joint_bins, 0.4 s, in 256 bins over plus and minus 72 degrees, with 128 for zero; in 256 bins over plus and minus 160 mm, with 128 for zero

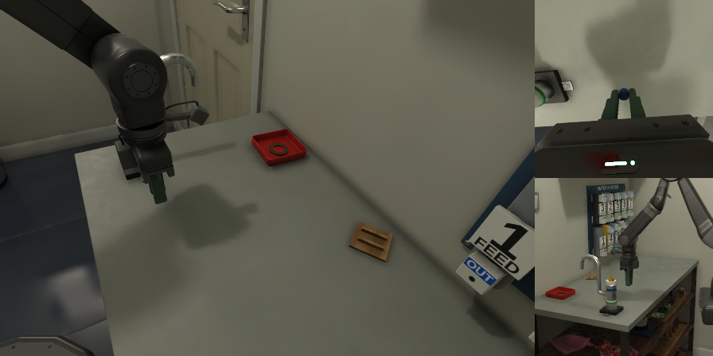R joints 7 42 96 0 41 10, 504 -119 79, 0 0 -100, -29 -96 0, 17. Torso joints 452. Base. Camera 324 -521 481, 58 48 -66, 68 -73 7

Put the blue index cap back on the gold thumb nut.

123 112 121 128 151 133 32 128 128 128 128
